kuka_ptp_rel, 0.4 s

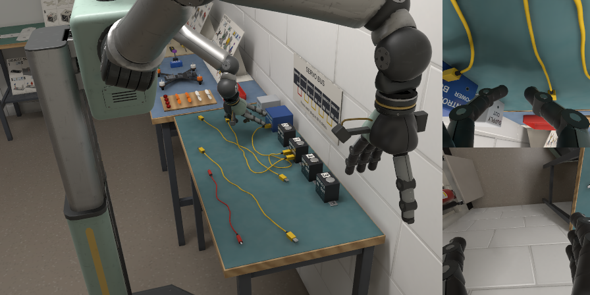R joints -20 132 -5 82 -65 43 9, 457 -613 433, 0 0 -100, 0 100 0, 126, tips 0 -75 145, 23 74 147, 0 74 147, -23 74 147. L joints 55 59 -91 99 -60 -54 97, 482 445 57, 30 45 -84, -88 47 -6, 20, tips 0 20 145, 23 -103 129, 0 -18 147, -23 -103 129. Torso joints 871. Base. Camera 72 -1166 888, 17 85 -50, 97 -23 -6

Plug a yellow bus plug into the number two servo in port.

R: PTP_REL {A1 0.00, A2 -0.05, A3 0.00, A4 0.04, A5 0.03, A6 -0.07, A7 0.03}
L: PTP_REL {A1 -1.27, A2 2.37, A3 3.02, A4 -7.19, A5 -4.24, A6 4.72, A7 9.62}
